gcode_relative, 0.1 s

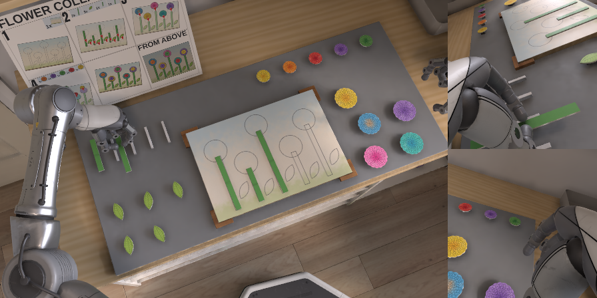R 568 -368 160, 2 28 -96, 100 -9 0, 40, tips 13 12 129, 16 89 130, 7 47 80, -11 44 72. L 653 355 55, -28 -5 -96, -19 98 0, 0, tips 18 -38 123, 19 -60 124, 7 -47 74, -11 -45 66. Base. Camera 250 194 1089, 31 -7 -95, -24 -97 0

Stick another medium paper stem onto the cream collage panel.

T1 G91 G1 X0.0 Y0.0 Z0.0 A0.0 B0.0 C0.0 S40.2
T2 G91 G1 X-5.2 Y-21.1 Z1.1
